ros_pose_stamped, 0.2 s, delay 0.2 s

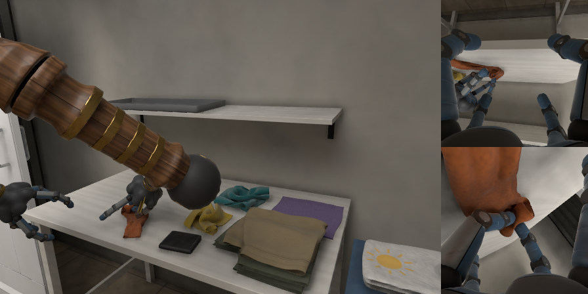R 677 58 42, 18 72 -67, 16 65 74, 5, tips 0 -12 178, 126 0 172, 0 13 178, -125 0 173. L 437 201 78, 69 -14 -71, -40 75 -54, 140, tips 0 80 179, 80 0 179, 0 -80 179, -80 0 179. Base. Camera -96 -758 545, 85 46 -25, 47 -88 -3
right_pose: {position: {x: 0.6766, y: 0.0584, z: 0.0421}, orientation: {x: 0.111, y: 0.908, z: 0.401, w: 0.048}}
right_gripper: {position: 0.0050}
right_thumb: {thumb_x: 0.0000, thumb_y: -0.0118, thumb_z: 0.1783}
right_index: {index_x: 0.1265, index_y: -0.0002, index_z: 0.1720}
right_middle: {middle_x: 0.0002, middle_y: 0.0128, middle_z: 0.1778}
right_ring: {ring_x: -0.1248, ring_y: 0.0000, ring_z: 0.1726}
left_pose: {position: {x: 0.4366, y: 0.2007, z: 0.0777}, orientation: {x: -0.299, y: 0.874, z: -0.195, w: 0.329}}
left_gripper: {position: 0.1399}
left_thumb: {thumb_x: 0.0000, thumb_y: 0.0797, thumb_z: 0.1790}
left_index: {index_x: 0.0798, index_y: -0.0002, index_z: 0.1789}
left_middle: {middle_x: -0.0004, middle_y: -0.0798, middle_z: 0.1793}
left_ring: {ring_x: -0.0798, ring_y: 0.0000, ring_z: 0.1791}
base: {forward: 0.0000, left: 0.0000, turn_left: 0.000}

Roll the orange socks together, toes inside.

right_pose: {position: {x: 0.6746, y: 0.0534, z: 0.0433}, orientation: {x: 0.116, y: 0.951, z: 0.283, w: 0.035}}
right_gripper: {position: 0.0510}
right_thumb: {thumb_x: 0.0000, thumb_y: -0.0351, thumb_z: 0.1787}
right_index: {index_x: 0.1456, index_y: -0.0002, index_z: 0.1578}
right_middle: {middle_x: 0.0002, middle_y: 0.0360, middle_z: 0.1787}
right_ring: {ring_x: -0.1454, ring_y: 0.0000, ring_z: 0.1583}
left_pose: {position: {x: 0.4367, y: 0.2009, z: 0.0776}, orientation: {x: -0.299, y: 0.874, z: -0.195, w: 0.329}}
left_gripper: {position: 0.1404}
left_thumb: {thumb_x: 0.0000, thumb_y: 0.0792, thumb_z: 0.1789}
left_index: {index_x: 0.0794, index_y: -0.0003, index_z: 0.1788}
left_middle: {middle_x: -0.0004, middle_y: -0.0794, middle_z: 0.1792}
left_ring: {ring_x: -0.0794, ring_y: 0.0000, ring_z: 0.1790}
